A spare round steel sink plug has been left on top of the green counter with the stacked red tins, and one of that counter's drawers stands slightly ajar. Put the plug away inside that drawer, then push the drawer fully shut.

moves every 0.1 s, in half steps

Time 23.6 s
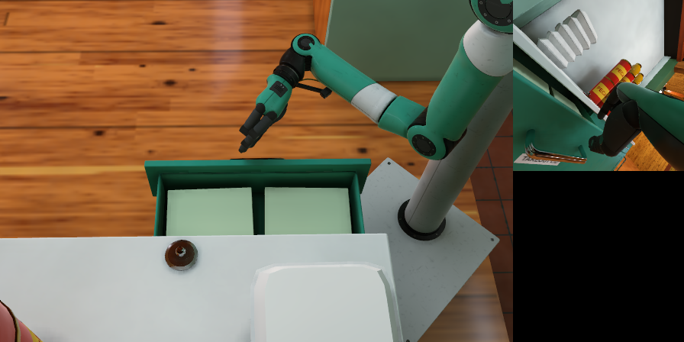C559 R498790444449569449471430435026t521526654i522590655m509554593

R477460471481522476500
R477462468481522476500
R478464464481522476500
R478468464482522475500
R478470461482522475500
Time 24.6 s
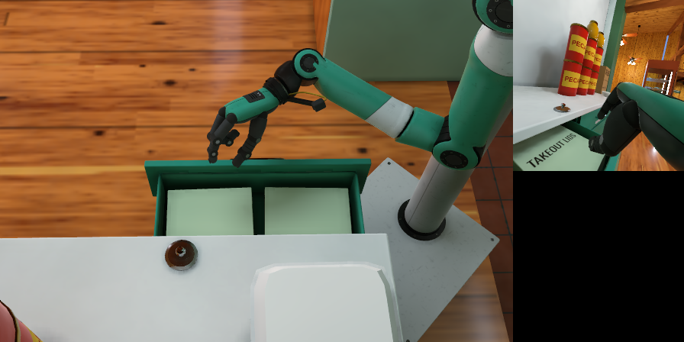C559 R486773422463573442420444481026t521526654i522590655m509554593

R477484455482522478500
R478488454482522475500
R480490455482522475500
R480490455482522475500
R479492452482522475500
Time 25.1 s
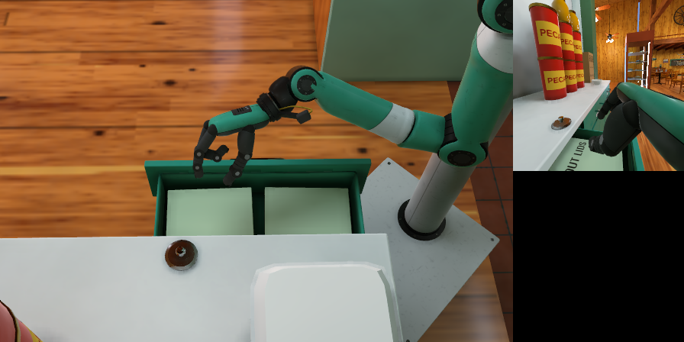C559 R481770411468571437408462504026t521526654i522590655m509554593

R479492452483522476500
R480494455483522476500
R480496455482522475500
R478498448482522475500
R476502444483520476500
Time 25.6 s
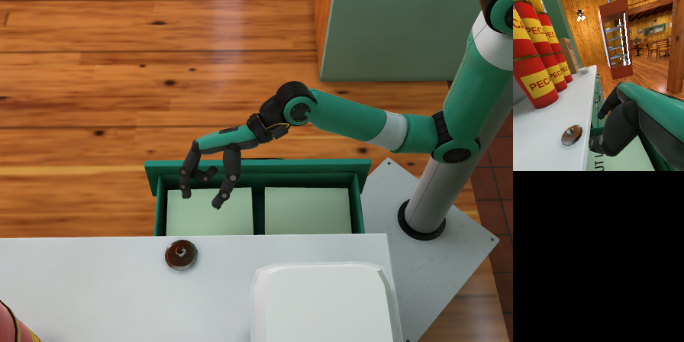C559 R475769396472567431405491530026t521526654i522590655m509554593

R476506444488514483500
R479512447493508489500
R487510466497504495500
R494504488
hold
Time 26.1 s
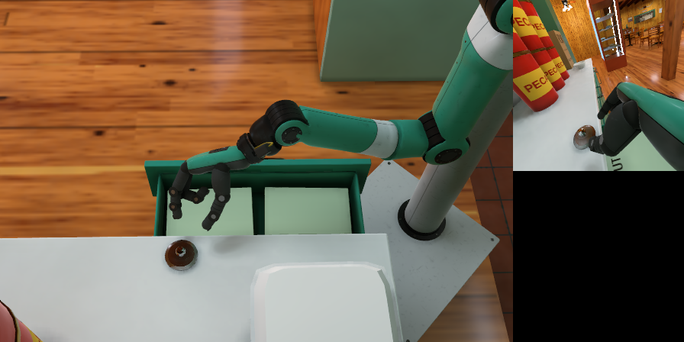C559 R471771386473566430407500536026t521526654i522590655m509554593

hold
R494510482t500504500i500498500
R485520465t500505500i500495500
R480522458t500503500i500499500
R483522460t501506499i501495499m500500498
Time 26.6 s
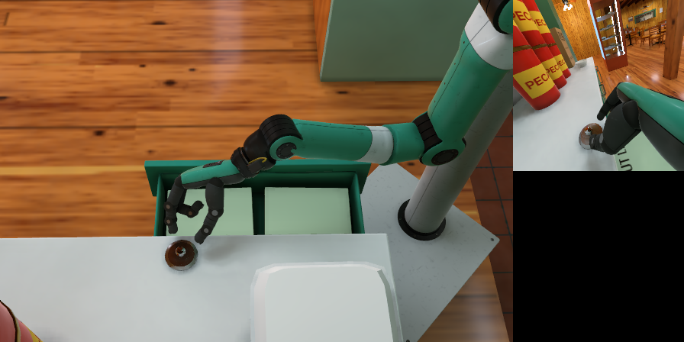C559 R468775379473566430407500535021t521530654i522588655m509554593

R488518467t500501500i500498500m500501500
R490514474t500504499i500497500m500500499
R491514477t500501500i500501501m500500501
R492514481t500504500i501496500
R496506489i501495500
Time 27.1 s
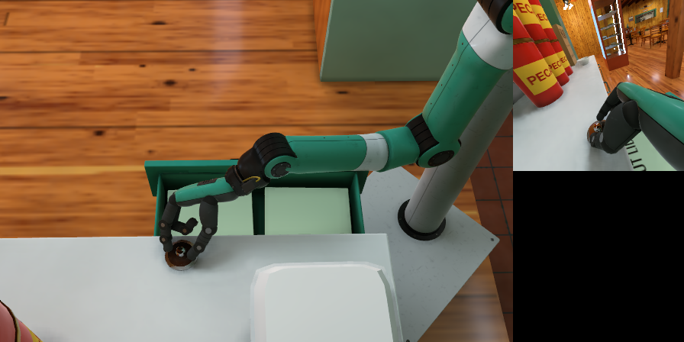C559 R465779372473566430407500536016t522533653i523585655m509554593

Rt500504500
Rt500504500i500496500
Rt500504500i500496500
Rt500504500i500496500
Rt499504500i500495500
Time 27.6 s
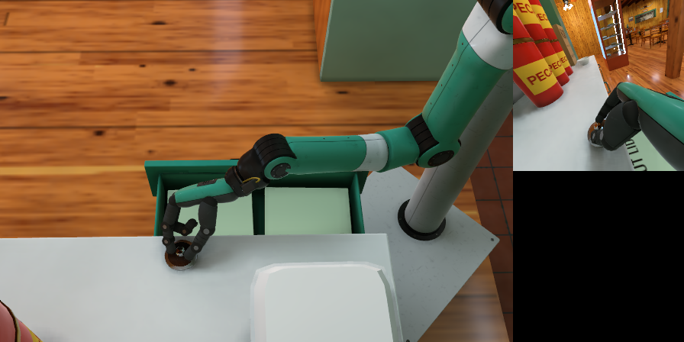C559 R465779372473566430407500536006t522539653i523578655m509554593

Rt499499500i500498500
Rt500504499i501496499m500500499
Rt501508497i501492497m500500496
Rt502512496i502490496
Rt501511497m500500496
Rt501511497i501490497m500500496
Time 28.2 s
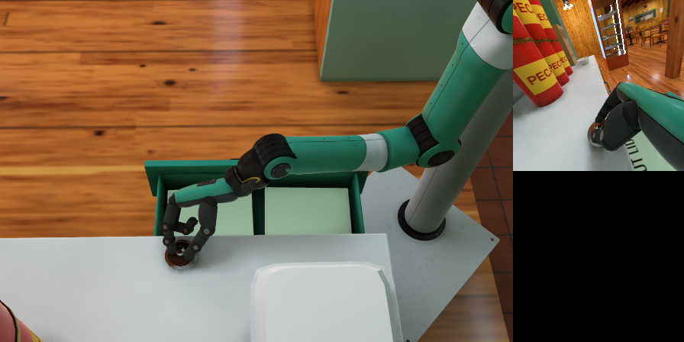C559 R465779372473566430407500536004t522540653i524576654m509554589

R500498500m500500496
R500488500i501490498m500500496
R500476503
R502468510m500500496
R506462518
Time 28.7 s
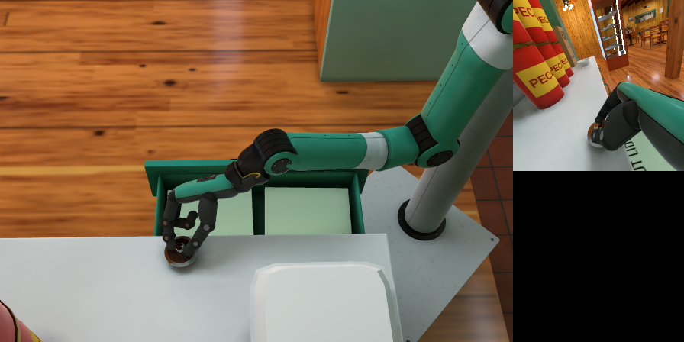C559 R465775373473566430407500536004t521540653i524576655m509554583

R508466525m500500496
R507474526
R505486517m500501498
hold
hold
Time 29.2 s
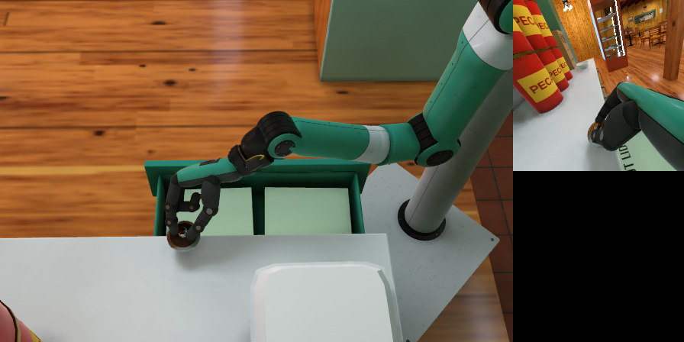C559 R467769378473566430407500536004t521540653i524576655m509555579

hold
R505504525
R511510550
R516520569
R518532576498498499500
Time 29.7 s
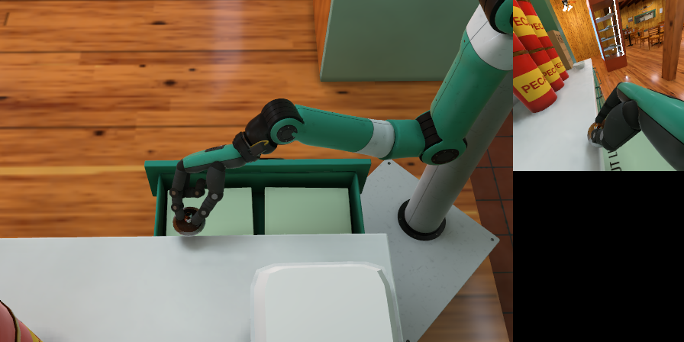C559 R469772390473566430406500535005t521540653i524576655m509555579

R521548569
R520566555
R515580533
R509584515
R505574504503500500500
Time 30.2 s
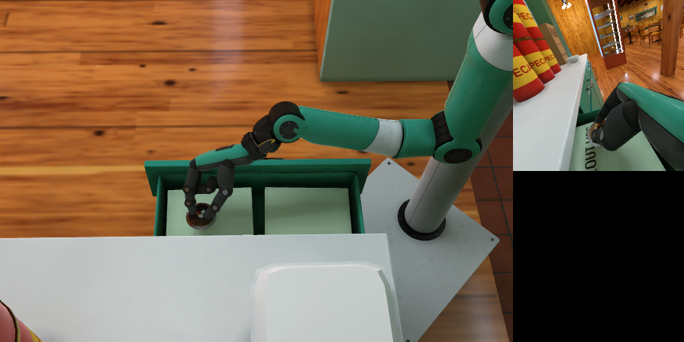C559 R473792400474565429406500534005t521540653i524576655m509555579

R503558500
R501542498
R501532498
R501526498
R501522498t502508498i501492498
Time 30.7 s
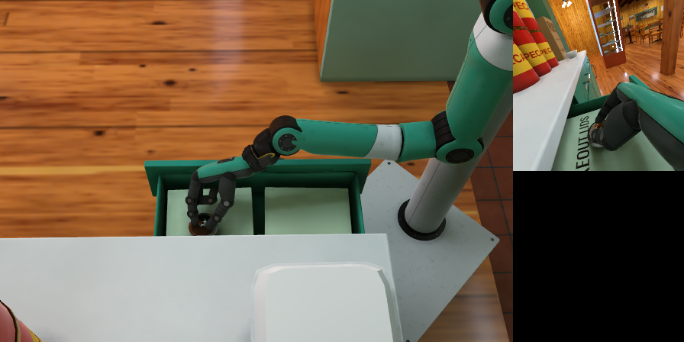C559 R474802400474566429406500534005t521540653i524576655m509555579

R498512499t500503499i500497499
R500506500t500499500i500501500
Rt500499500
R500502500t500498500i500502500
Rt500498500i500502500
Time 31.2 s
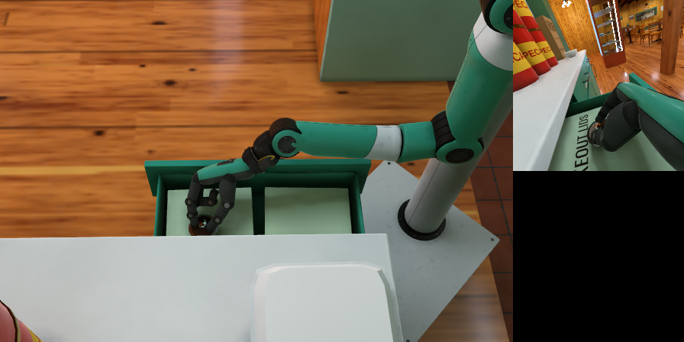C559 R474804400474566430406500534007t522539653i524578655m509555579

Rt500494500i499506500m500500502
Rt500490500i499508500m500499506
Rt500489500m500500507
Rt499493500m500500507
R500496500t500499501m499500507
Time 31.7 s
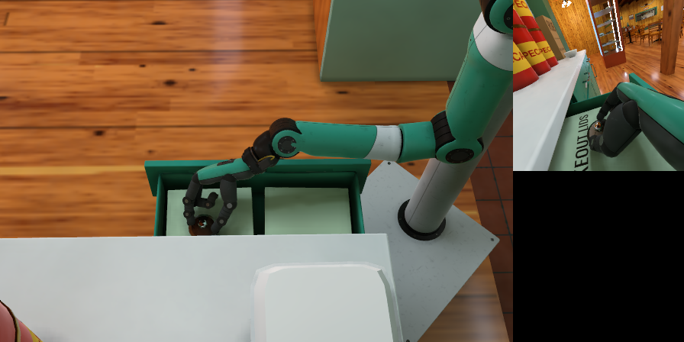C559 R473804400474566430406500534022t521528653i523586655m509555586

R502478504t500502501m499500506
R506458512m500499504
R515444535498496499500m500500502
R523440557500490497500
R529450578501484498500
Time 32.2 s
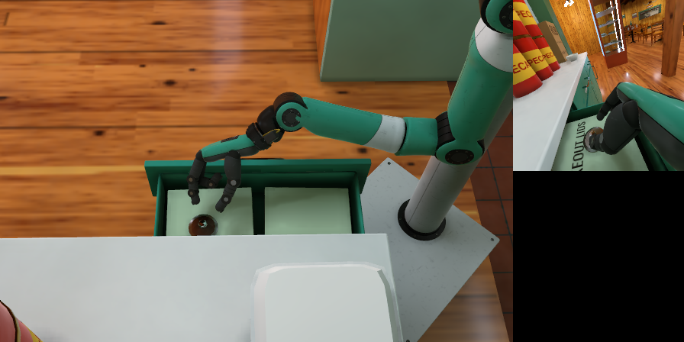C559 R478791409478566429405501530020t522529654i523586655m508554592

R535464593501480498500m500500501
R539478598500478497500
R540490600500478497500
R540504600501478498500
R538520596501478498500
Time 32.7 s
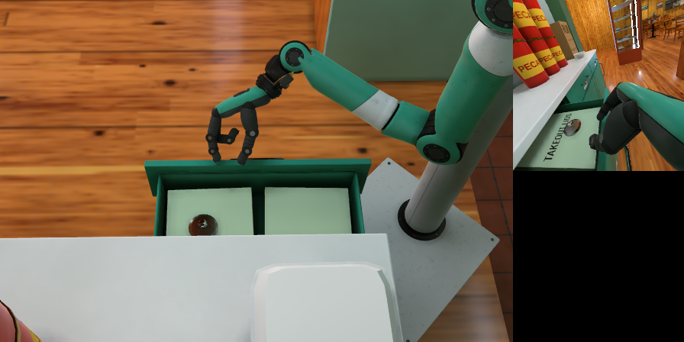C559 R489788436492567426401501512020t522530654i523586655m509554593

R534548579500478500500
R529572560502480501500
R519576528502486501500
R509564505500492500500
R503536497
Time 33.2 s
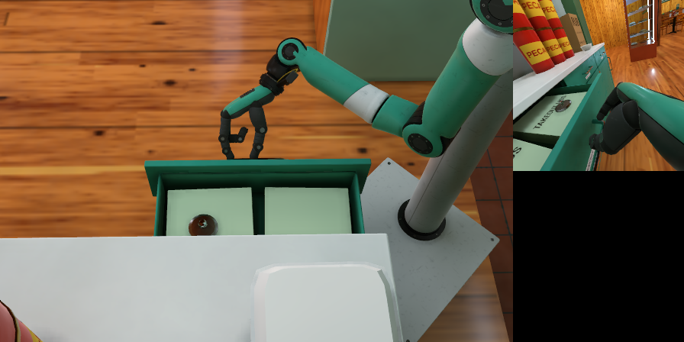C559 R495805446501566425400500498020t522530654i523586655m509554593

hold
R500500500503500500500
hold
R500500497
R500500482
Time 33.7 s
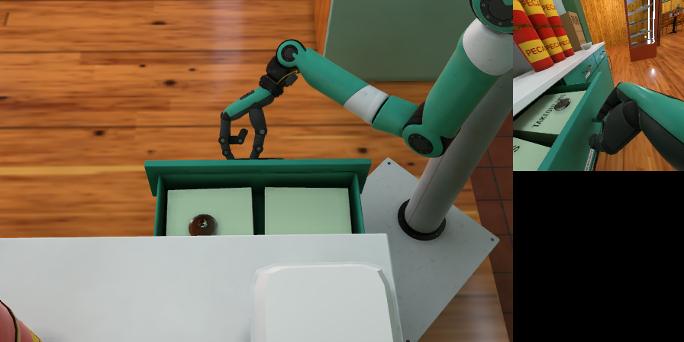C559 R495806446501567426400500498020t522530654i523586655m509554593

R499500466
R501500457
R502500453
R502500440
R501500426t501500499
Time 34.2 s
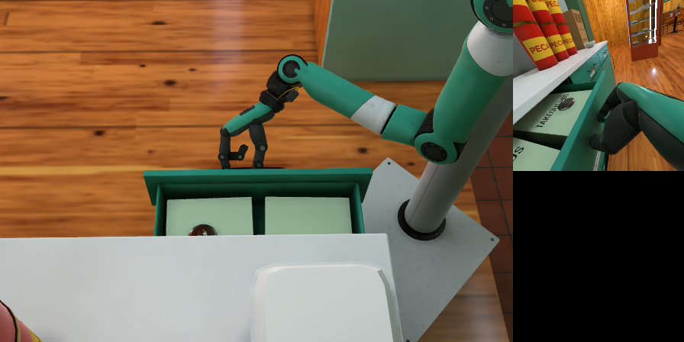C559 R495806432501567426400500499020t521530654i522586655m509554593

R502500419
R503500414
R501500413
R501500413
R502500412
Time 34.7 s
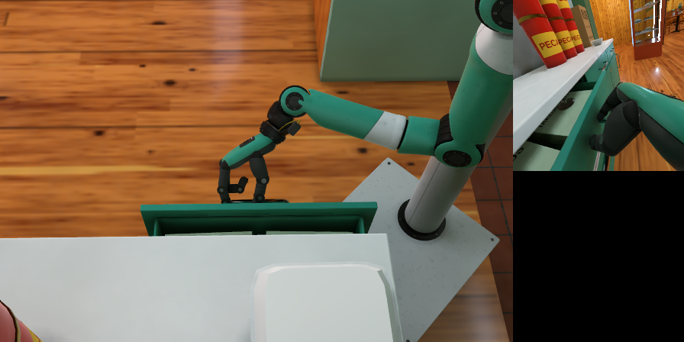C559 R495806412501567426400500499020t521530653i522586655m509554593

R501500413
R503500414
R502500419
R503500427t500500501
R502500440
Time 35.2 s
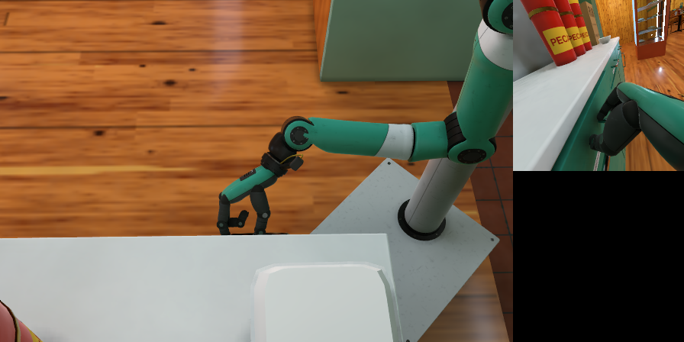C559 R496806388501567426400500499020t521530653i522587655m509554593

R501500457
R501500470
R500500484
hold
hold
R500496516
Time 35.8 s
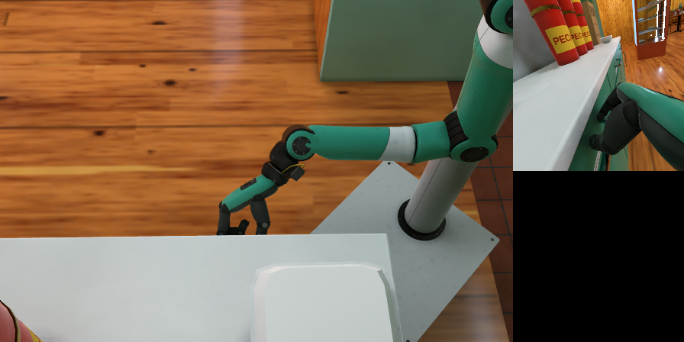C559 R496806384501567426400500499020t520530654i522586655m509554593

R500490544t502498499i500502500
R498476568t501492500i499508500
R499460577t500487500i499513500
R499448577t500483500i499517500
R499442571t499482500i499517500
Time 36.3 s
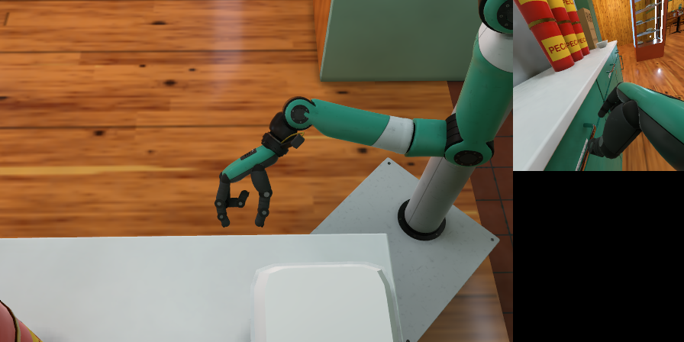C559 R496797401501567425400500499038t522518653i522599655m508554593

R497446557t500481500i500518500
R499456543t500481500i500518500
R499476523t501484500i501517499
Rt500486498i500513497
hold
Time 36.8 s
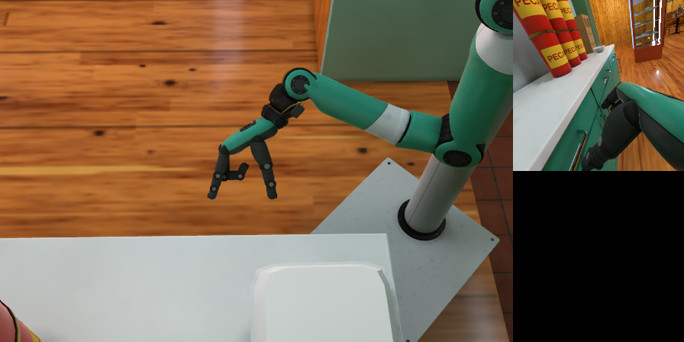C559 R495788410501567426400500499078t522491653i522625654m508554593

Ri500504499
hold
hold
hold
hold
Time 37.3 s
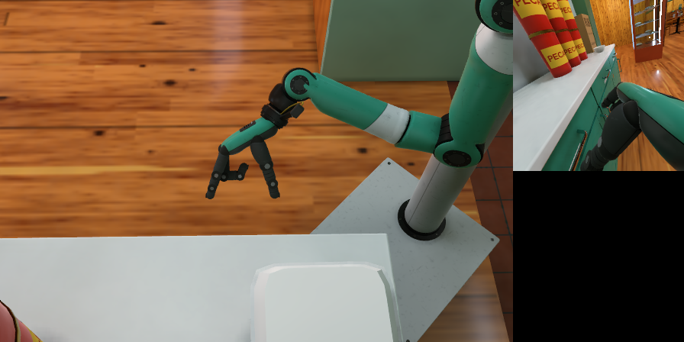C559 R495788410501567426400500498085t521486652i522629653m508554593

hold
hold
hold
hold
hold
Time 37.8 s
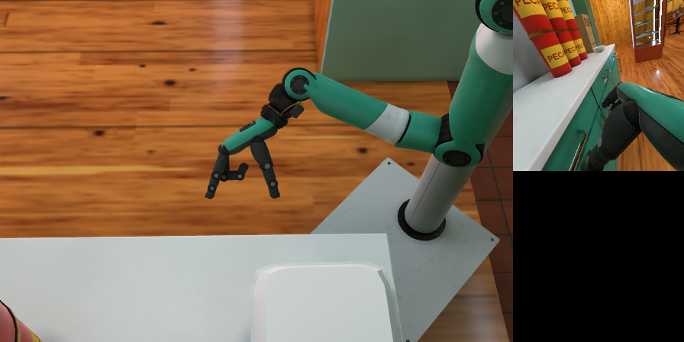C559 R495788410501567426400500498085t521486652i522629653m508554593

done
